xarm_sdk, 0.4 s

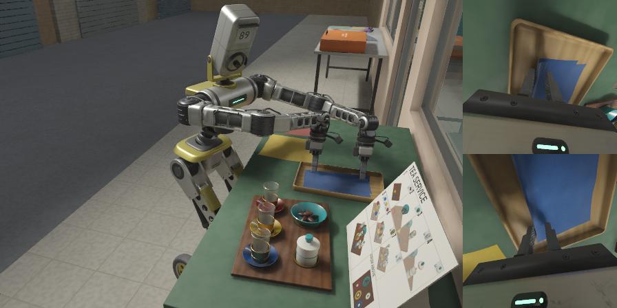R 449 83 27, 10 -22 -97, 36 -90 24, 22. L 623 152 28, 15 -24 -96, 36 -89 28, 22. Base. Camera 1018 -1136 755, -57 69 -45, 77 64 0
right.set_servo_cartesian([449.1, 82.5, 26.8, 166.0, -0.8, 21.9])
right.set_gripper_position(169)
left.set_servo_cartesian([623.5, 152.3, 27.9, 164.0, -2.9, 22.6])
left.set_gripper_position(168)
base.move(0.0, 0.0, 0.0)

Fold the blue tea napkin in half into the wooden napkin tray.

right.set_servo_cartesian([448.0, 84.5, 38.3, 167.0, -1.1, 21.9])
left.set_servo_cartesian([622.8, 153.5, 38.5, 164.7, -2.8, 22.6])
base.move(0.1, 0.0, 0.0)
